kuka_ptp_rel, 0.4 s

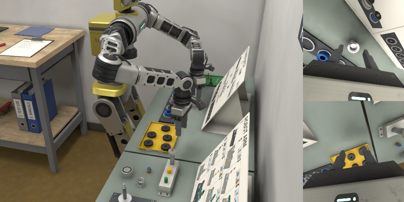R joints 102 81 -121 115 -96 72 -132, 351 -371 93, 0 0 -100, -23 -97 0, 52. L joints 60 13 -81 96 62 -95 107, 375 -9 50, 0 0 -100, 46 -89 0, 60. Torso joints 435. Base. Camera 476 -1458 821, -19 85 -48, 98 21 -1

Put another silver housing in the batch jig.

L: PTP_REL {A1 -1.43, A2 0.34, A3 -0.68, A4 -0.78, A5 -1.46, A6 2.12, A7 -0.74}
